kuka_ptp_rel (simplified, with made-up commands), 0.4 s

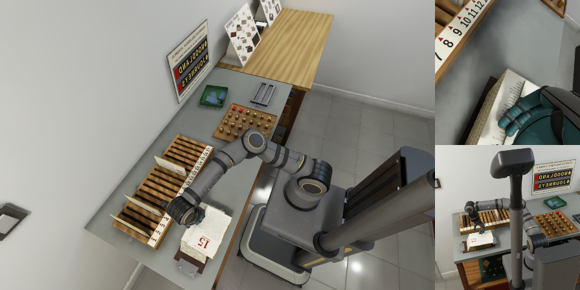R joints 1 66 81 80 116 -98 7, 410 307 94, 15 39 -91, -31 -85 -42, 22, tips 13 22 104, 18 57 105, 3 56 105. Torso joints 574. Base. Camera 206 451 887, 28 -52 -81, -90 -43 -4

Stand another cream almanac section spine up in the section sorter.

PTP_REL {A1 23.35, A2 -4.60, A3 16.03, A4 34.88, A5 -2.14, A6 19.95, A7 22.15}
GRIP(21.8)
SET_middle({middle_x 0.0, middle_y -0.2, middle_z 1.1})
